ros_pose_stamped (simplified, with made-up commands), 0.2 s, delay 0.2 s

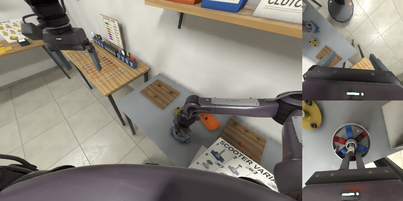R 375 -159 108, 0 0 -100, -90 -44 0, 19. L 450 281 530, 0 0 -100, 0 100 0, 110. Base. Camera 130 5 756, 61 3 -79, 6 -100 0
right_pose: {position: {x: 0.3753, y: -0.1589, z: 0.1079}, orientation: {x: 0.850, y: -0.528, z: 0.000, w: 0.001}}
right_gripper: {position: 0.0192}
left_pose: {position: {x: 0.4496, y: 0.2807, z: 0.5295}, orientation: {x: 0.000, y: -1.000, z: 0.001, w: 0.001}}
left_gripper: {position: 0.1100}
base: {forward: 0.0000, left: 0.0000, turn_left: 0.000}

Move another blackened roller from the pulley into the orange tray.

right_pose: {position: {x: 0.3757, y: -0.1592, z: 0.1072}, orientation: {x: 0.850, y: -0.528, z: 0.000, w: 0.001}}
right_gripper: {position: 0.0112}
left_pose: {position: {x: 0.4495, y: 0.2805, z: 0.5297}, orientation: {x: 0.000, y: -1.000, z: 0.000, w: 0.000}}
